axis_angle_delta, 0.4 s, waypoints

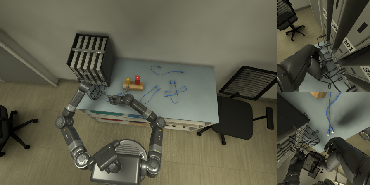R 545 180 159, 7 100 1, 9 0 -100, 12, tips 18 28 106, 18 66 107, 6 43 74, -10 40 66, -21 39 59. L 654 354 132, 40 -32 -86, -8 -94 32, 0, tips 18 -37 105, 20 -51 107, 6 -45 62, -10 -42 56, -22 -42 51. Base. Camera 157 -118 1354, 35 3 -93, 9 -100 1

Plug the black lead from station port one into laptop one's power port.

right position: 0.0 0.0 0.0; gripper: 1.2; thumb: 0.0 0.0 0.0; index: 0.0 0.0 0.0; middle: 0.0 0.0 0.0; ring: 0.0 0.0 0.0; little: 0.0 0.0 0.0
left position: 0.5 -0.1 0.1; rotation: -0.40 -0.08 0.91 7.5; gripper: 0.0; thumb: 0.1 -0.9 -0.5; index: 0.2 1.1 -0.7; middle: 0.0 0.0 0.0; ring: 0.0 0.0 0.0; little: 0.0 0.0 0.0
base: 0.0 0.0 0.0
